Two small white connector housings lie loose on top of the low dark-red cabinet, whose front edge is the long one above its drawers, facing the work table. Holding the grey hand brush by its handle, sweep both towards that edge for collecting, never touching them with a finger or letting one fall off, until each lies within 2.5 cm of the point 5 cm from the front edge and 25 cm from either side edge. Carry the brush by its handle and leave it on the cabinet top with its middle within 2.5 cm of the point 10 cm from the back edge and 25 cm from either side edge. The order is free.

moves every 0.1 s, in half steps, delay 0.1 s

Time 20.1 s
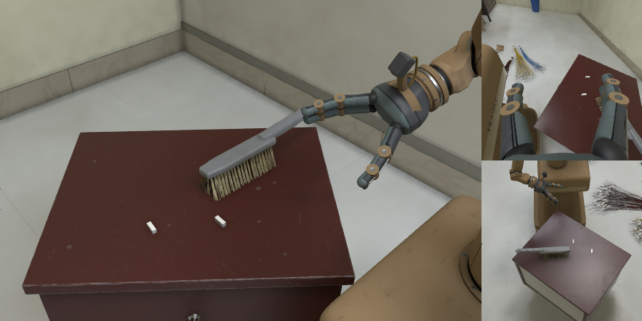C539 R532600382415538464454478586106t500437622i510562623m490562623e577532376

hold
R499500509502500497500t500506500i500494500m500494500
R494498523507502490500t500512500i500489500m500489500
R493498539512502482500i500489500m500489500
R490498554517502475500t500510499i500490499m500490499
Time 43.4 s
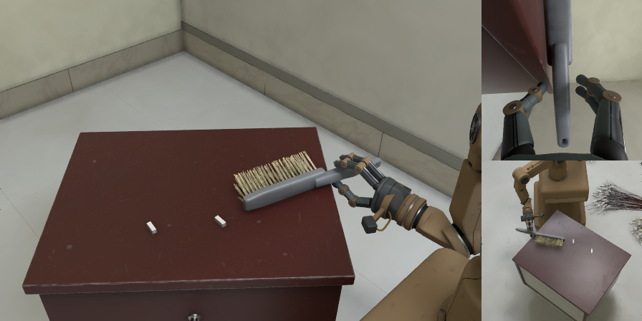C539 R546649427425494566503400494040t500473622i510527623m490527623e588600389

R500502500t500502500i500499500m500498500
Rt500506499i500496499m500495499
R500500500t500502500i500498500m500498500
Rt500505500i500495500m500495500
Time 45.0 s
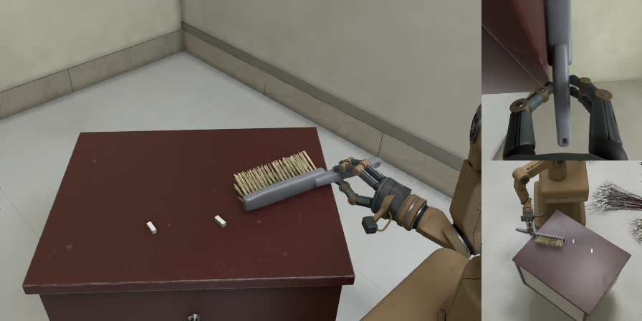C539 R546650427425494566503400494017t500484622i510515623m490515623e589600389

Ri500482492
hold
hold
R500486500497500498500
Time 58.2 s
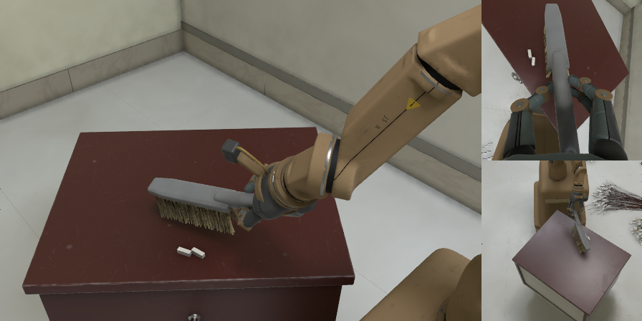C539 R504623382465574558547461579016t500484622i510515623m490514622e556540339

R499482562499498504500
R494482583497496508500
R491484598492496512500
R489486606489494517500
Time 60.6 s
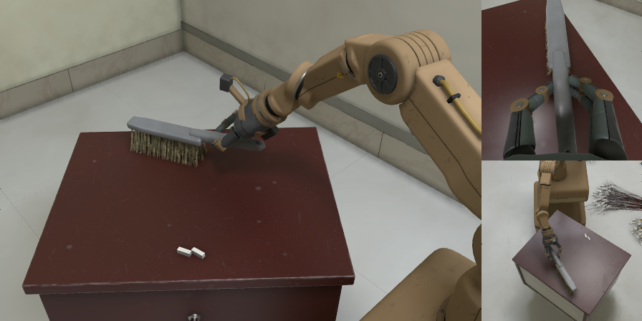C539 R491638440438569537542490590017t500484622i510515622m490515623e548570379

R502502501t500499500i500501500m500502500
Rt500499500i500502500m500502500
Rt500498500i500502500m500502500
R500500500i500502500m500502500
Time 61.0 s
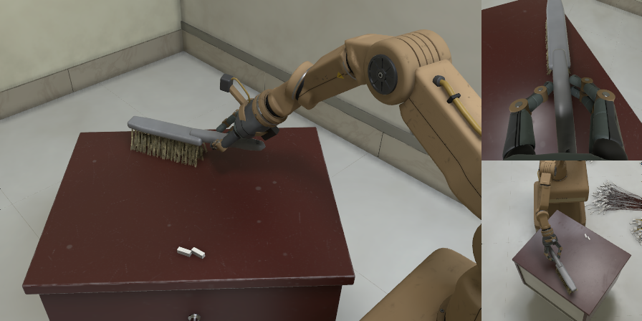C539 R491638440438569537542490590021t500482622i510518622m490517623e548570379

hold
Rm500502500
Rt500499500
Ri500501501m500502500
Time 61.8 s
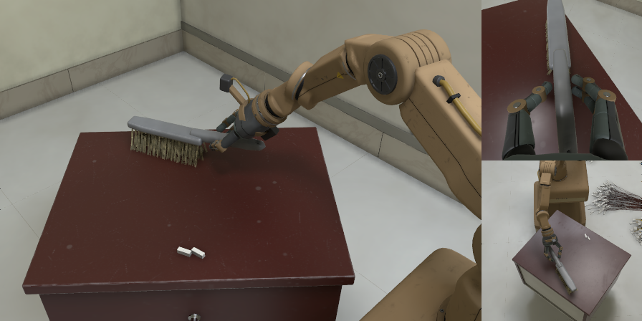C539 R491638440438569537542490590027t500479622i510520623m490521623e548570379

R503494499t500495500i500505500m500505500
R506486499t500489500i500510500m500510500
R511472498t500485500i500515500m500515500
R518456495t500488500i500513500
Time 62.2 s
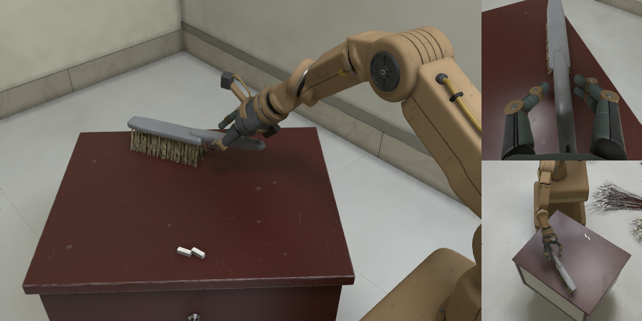C539 R492636440438569537542490590039t500472623i510526623m490526623e548569379

R522442493
R523430494
R522428493
R518436495498500499500
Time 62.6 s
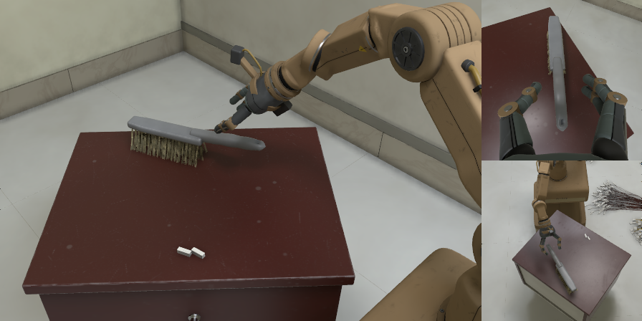C539 R497623438438569537542490590059t500463622i510536623m490536623e552561375

R514452497
R508468498
R504480501
hold
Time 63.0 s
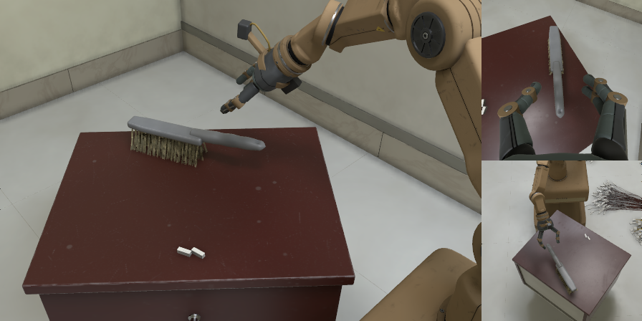C539 R499613437439570537543490590059t500463622i510537623m490536623e555555371

hold
hold
hold
hold
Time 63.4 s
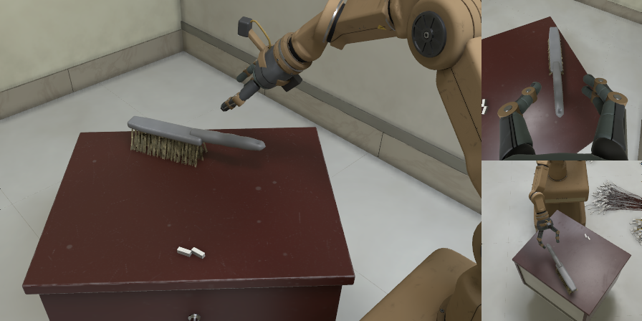C539 R499613437439570537542490590059t500463622i510537623m490536623e555555371

hold
hold
hold
hold
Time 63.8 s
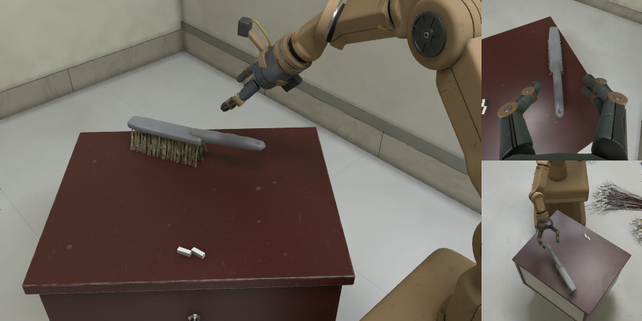C539 R499613437439570537542490590059t500463622i510537623m490536623e555555371

hold
hold
hold
hold
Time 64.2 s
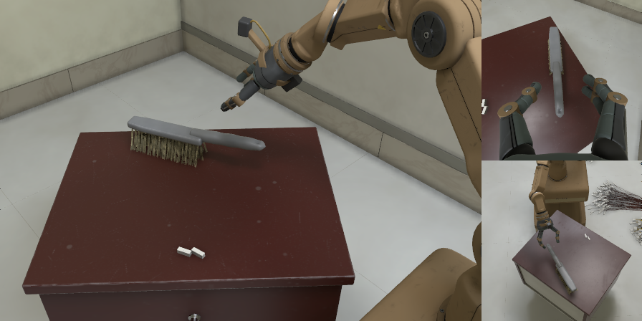C539 R499613437439570537542490590059t500463622i510537623m490536623e555555371

hold
hold
hold
hold
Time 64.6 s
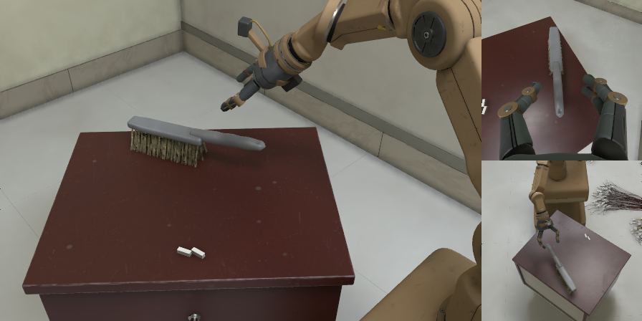C539 R499613437439570537542490590059t500463622i510537623m490536623e555555371

done
